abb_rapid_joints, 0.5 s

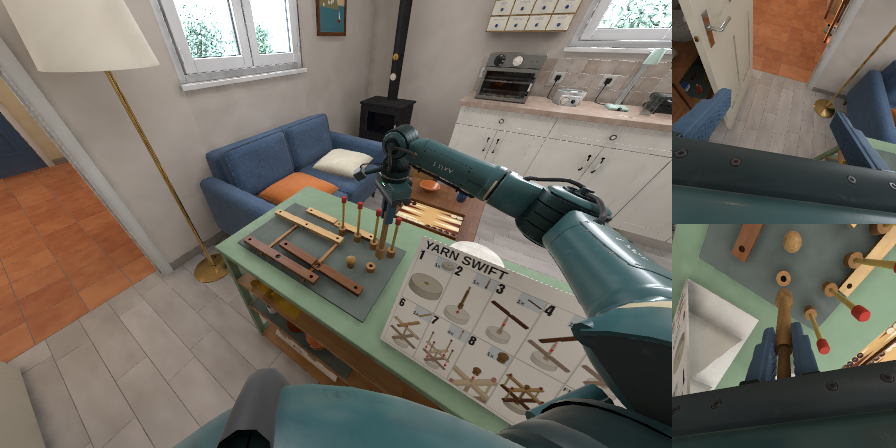R joints 75 44 -68 79 -103 99 -55, 543 -289 238, 0 -1 -100, 100 -6 0, 17. L joints 57 127 -9 141 -93 86 73, 280 444 555, 63 59 -50, 68 -73 0, 110. Torso joints 435. Base. Head -16 40. Camera 111 -22 623, 74 -21 -64, -27 -96 0
T_ROB_R: MoveAbsJ [74.8,43.7,-68.2,78.8,-103.4,98.9,-54.7], vmax, fine, tool0;
T_ROB_R: g_MoveTo 16.9;
T_ROB_L: MoveAbsJ [57.1,127.3,-9.1,141.4,-93.3,86.1,73.0], vmax, fine, tool0;
T_ROB_L: g_MoveTo 110.0;
Set_torso [435.0];
Set_base [0.0,0.0,0.0];
Set_head [-15.6,40.0];

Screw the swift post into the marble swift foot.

T_ROB_R: MoveAbsJ [75.6,56.3,-67.0,76.7,-100.9,99.5,-82.7], vmax, fine, tool0;
T_ROB_R: g_MoveTo 0.0;
T_ROB_L: MoveAbsJ [57.2,127.3,-9.2,141.4,-93.3,86.1,73.0], vmax, fine, tool0;
Set_head [-15.5,40.0];
